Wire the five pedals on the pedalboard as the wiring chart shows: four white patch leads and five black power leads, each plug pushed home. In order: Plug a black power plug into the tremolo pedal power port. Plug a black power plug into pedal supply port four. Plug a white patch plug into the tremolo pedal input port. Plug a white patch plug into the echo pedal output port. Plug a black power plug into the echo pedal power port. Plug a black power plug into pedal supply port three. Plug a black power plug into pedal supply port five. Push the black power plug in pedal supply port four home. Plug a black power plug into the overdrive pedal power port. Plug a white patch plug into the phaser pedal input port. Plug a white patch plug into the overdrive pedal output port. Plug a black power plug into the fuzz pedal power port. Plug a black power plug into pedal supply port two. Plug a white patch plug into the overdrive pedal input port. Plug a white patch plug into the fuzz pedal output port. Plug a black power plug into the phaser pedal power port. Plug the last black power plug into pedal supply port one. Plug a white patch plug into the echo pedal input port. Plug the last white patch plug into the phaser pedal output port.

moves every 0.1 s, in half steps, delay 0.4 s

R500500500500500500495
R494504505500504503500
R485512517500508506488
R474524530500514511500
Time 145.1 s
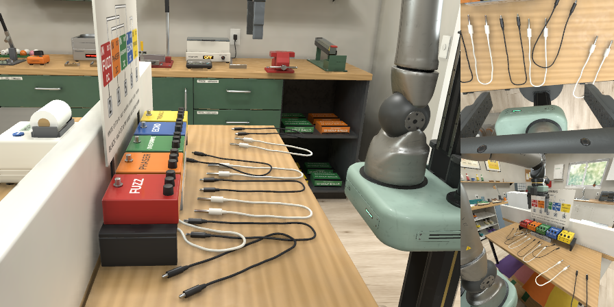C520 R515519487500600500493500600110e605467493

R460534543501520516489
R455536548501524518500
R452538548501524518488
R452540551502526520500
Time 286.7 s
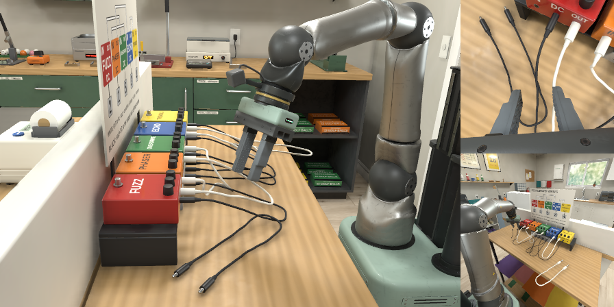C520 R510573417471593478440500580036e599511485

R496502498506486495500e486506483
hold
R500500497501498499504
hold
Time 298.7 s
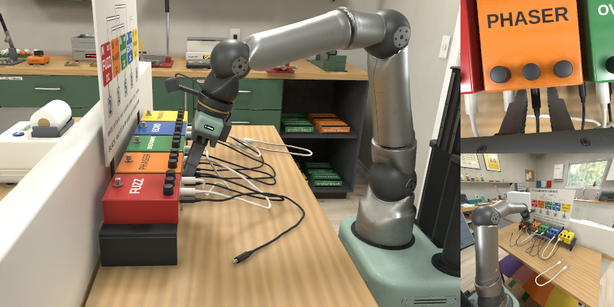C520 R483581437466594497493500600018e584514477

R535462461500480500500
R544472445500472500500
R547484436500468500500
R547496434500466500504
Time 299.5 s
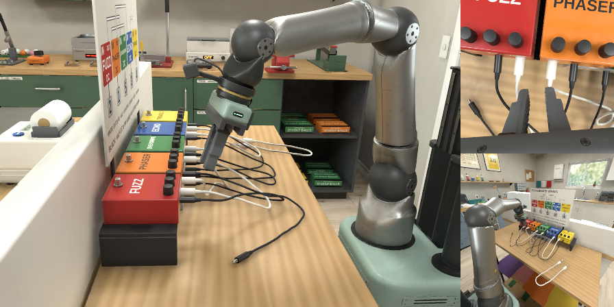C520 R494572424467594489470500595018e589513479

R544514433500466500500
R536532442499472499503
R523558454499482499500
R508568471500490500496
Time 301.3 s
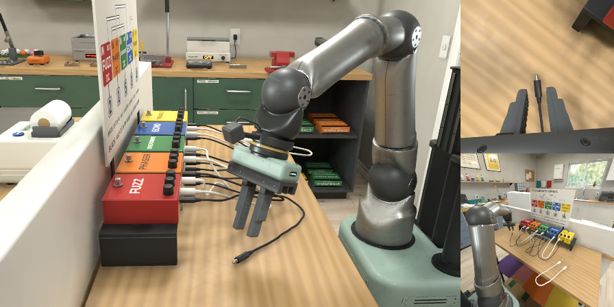C520 R511589396476594476430500572021e588515472

R500512500
hold
hold
R500500500500500500479
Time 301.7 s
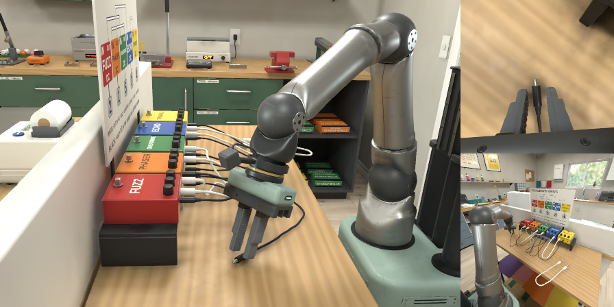C520 R510599395476594476430500571021e585516470

hold
hold
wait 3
R500490500
R501470501
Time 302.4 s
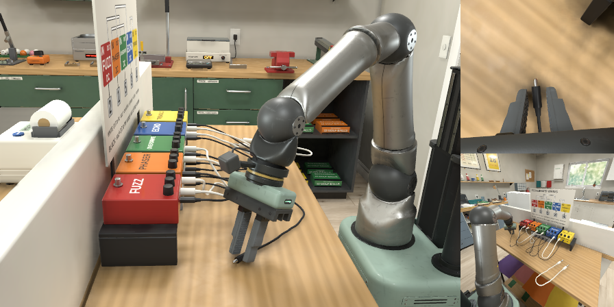C520 R510600395476594476430500571021e585516470

R504444504
R503424509500502500500
R498418521500508500500
R489424541500516500500
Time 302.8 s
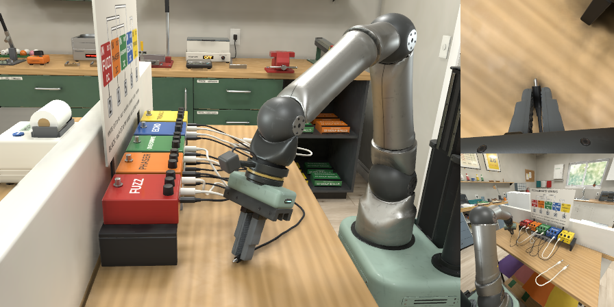C520 R510599395476594476430500571010e585516470

R480442563500524500500
R471470577500530500500
R466490584501534499500
R465496585501536499500
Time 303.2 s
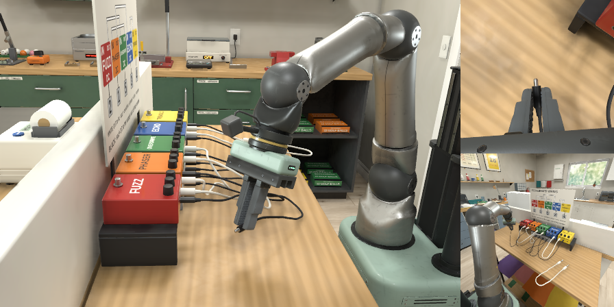C520 R510584397475594476431500573010e588514474

R465500585500536500500
R466500587501536501500
R465504585501534501500
R464512581500534500500
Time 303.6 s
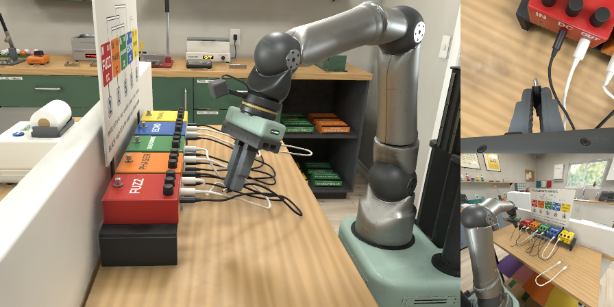C520 R504576413471594482449500586010e592512479

R467526570500530500500
R472542551500522500500
R478554532500514500500
R484556515
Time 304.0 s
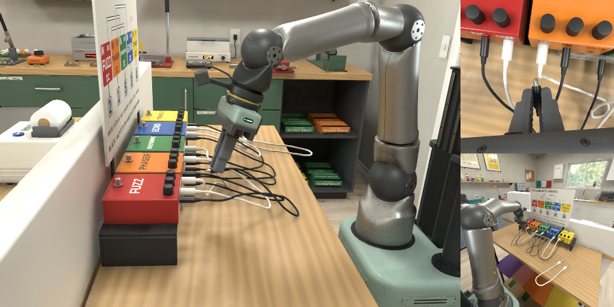C520 R496576432467594491474500597010e594511483

R489552505
R493544501
R494530500
R497512500
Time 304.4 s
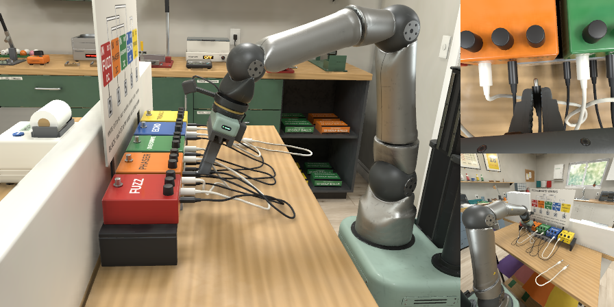C520 R490585444466594497492501600010e591512483

R500502500
hold
hold
hold
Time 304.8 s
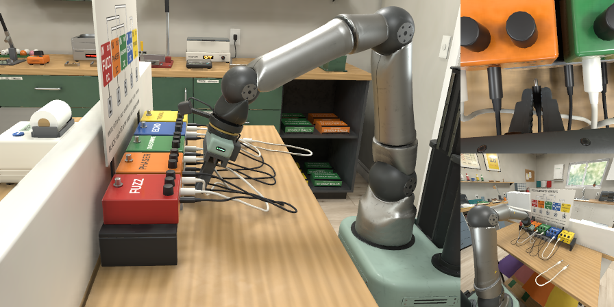C520 R488594445466594497492500600010e588513481

R492500500
R482500498
R477500499
R477500499
R477500499
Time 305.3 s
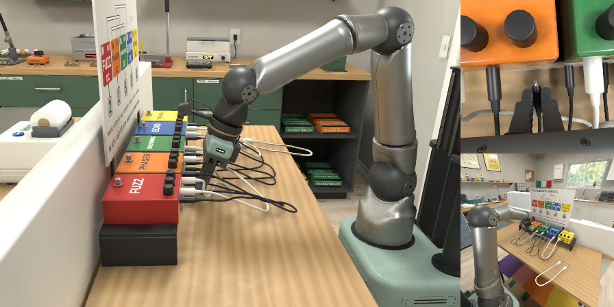C520 R488594445466594497492500600010e588513481

R477500499
R482500498500502503500
hold
R492500500
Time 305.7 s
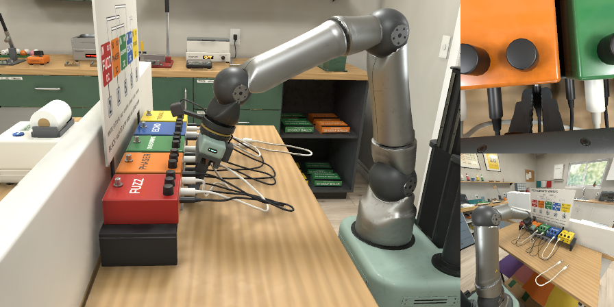C520 R484594445467594497492500600010e584514479

R497498500
R499498501
hold
hold
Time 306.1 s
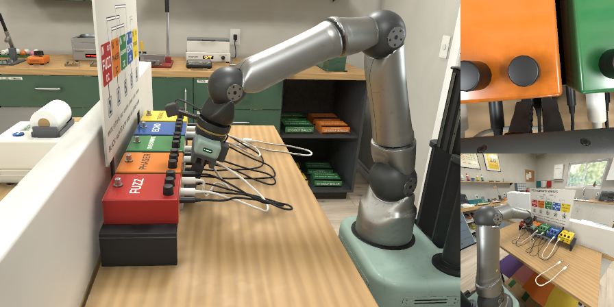C520 R483594445468595498493500600010e582515478

R499498501500500500515
R499498501500500500508
hold
hold
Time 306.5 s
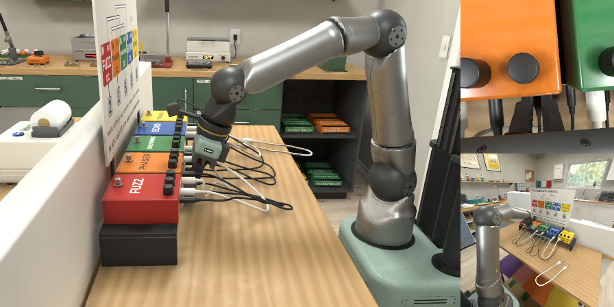C520 R483594445466594497493500600010e583514479

R501490499
R503468500
R507444502
R510426505
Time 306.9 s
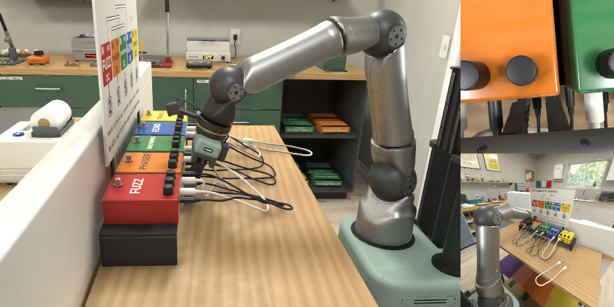C520 R482594445466594497493500600018e583514479

R516418517500502500500
R523422536500504500500
R529440560500508500505
R533466582500510500500
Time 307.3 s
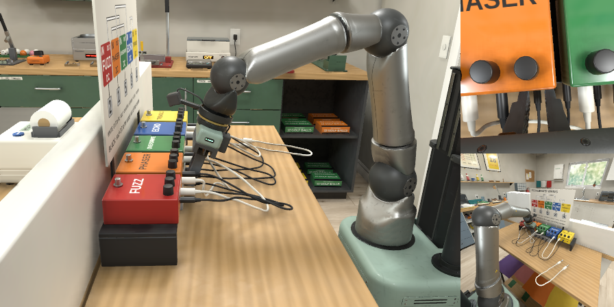C520 R483587445466594497493500600018e585514480

R535486596500512500497
R537496600501512499500
R535500602501512499500
R535500602500512500500
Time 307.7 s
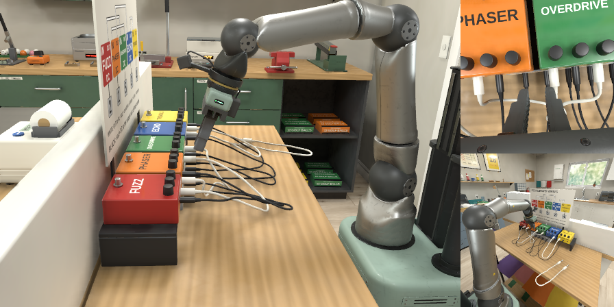C520 R488571453466594498496500600023e593511486

R536500603500514500500
R538500602501514499500e543502531
R537500600501512499500
R535500602500512500506
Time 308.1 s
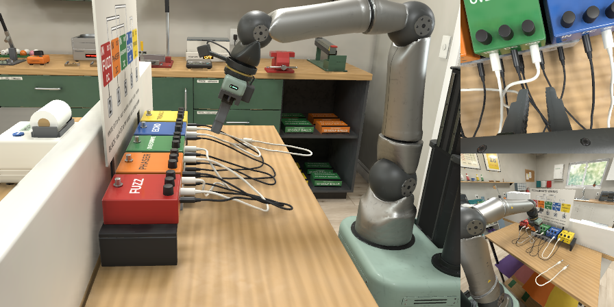C520 R496569475466594501505500600020e604510493

R535500602500514500503
R535500602501514499500
R534506600501512499500
R532518596500512500500
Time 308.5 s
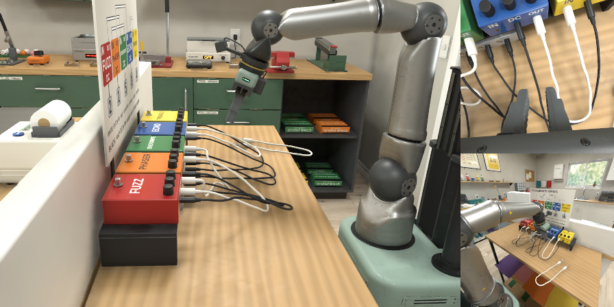C520 R505569498466594505515500599020e615510500

R523542580500510500500
R511568556503506500504
R502574531503504500500
R498560513500502500497
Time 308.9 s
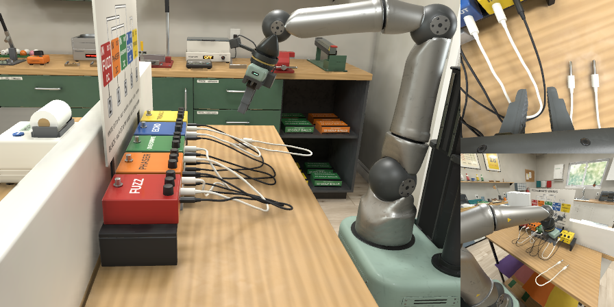C520 R512570520467594508525500597023e621511503

R497536503
R499516499
hold
R500500500
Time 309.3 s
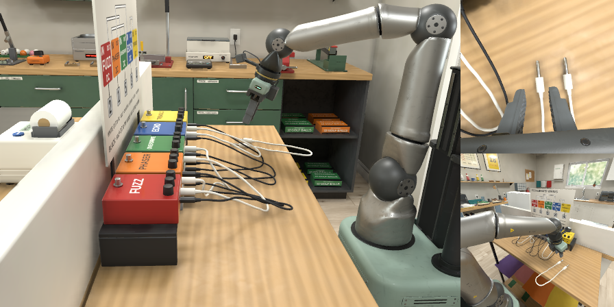C520 R516583533467594510530500595027e620511502

hold
hold
hold
R497514500
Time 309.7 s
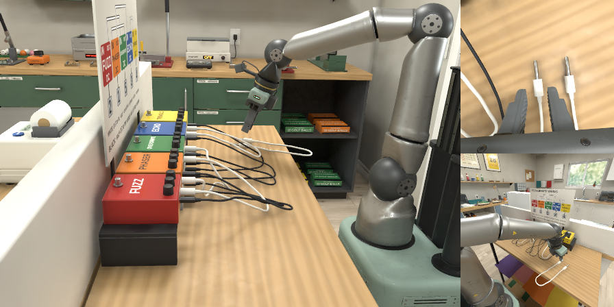C520 R515588534467594510530500595024e618511502

R496530501500498500500
R494542500500496500500
R496546501500496500500
R496540501
R496528501
R497514500
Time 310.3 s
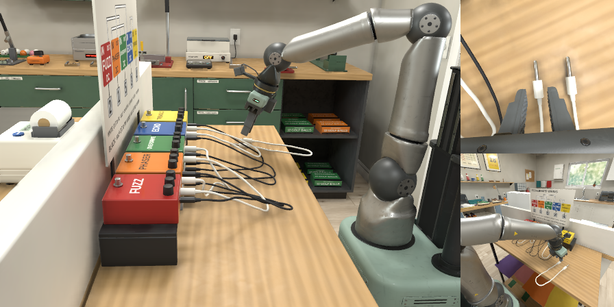C520 R515591534467594510529500596024e617510501

hold
hold
R500500500500498500476
hold
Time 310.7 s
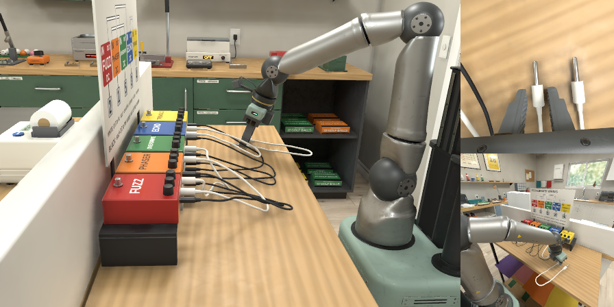C520 R514599534467594509528500596024e612510500

hold
hold
R501488501
R503468500
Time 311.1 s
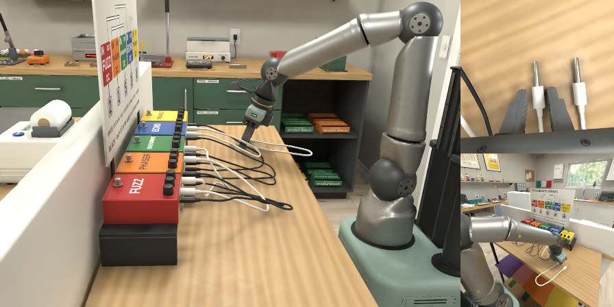C520 R514600534467594509527500596013e611510500

R504446496
R504426493
R498418480500498500500
R486424459500492500500
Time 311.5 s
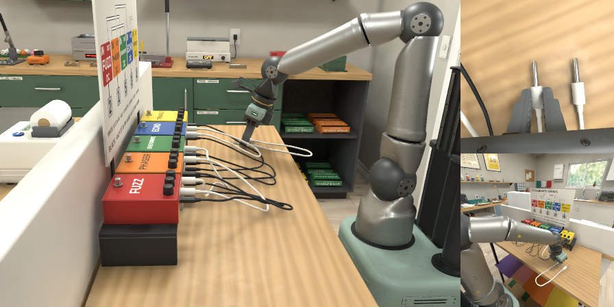C520 R514598534467594509527500596013e612510500

R474444437500486500500
R461470421500484500500
R453490409500482500500
R452498405500480500500
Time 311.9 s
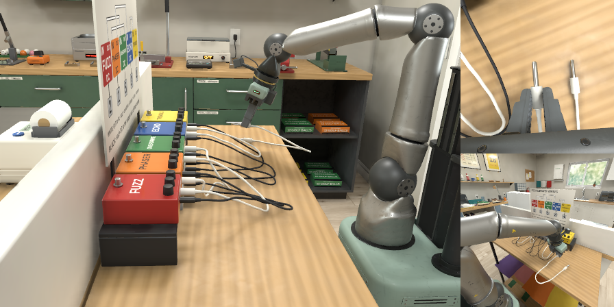C520 R514582531467594508525500597013e619511502

R453500404500480500500
R452502405500480500500
R455504411499480501500
R459510421499482501500
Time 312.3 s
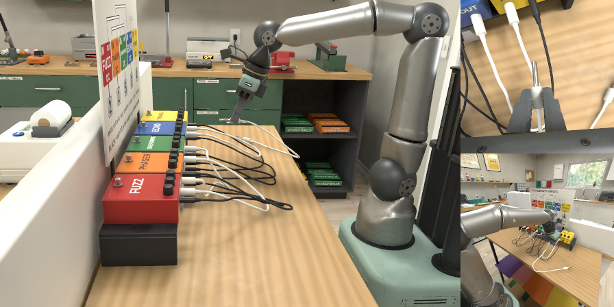C520 R505576512466594505513500599013e615510500

R466518441500488500500
R476528465500494500500
R488524484
R496512496
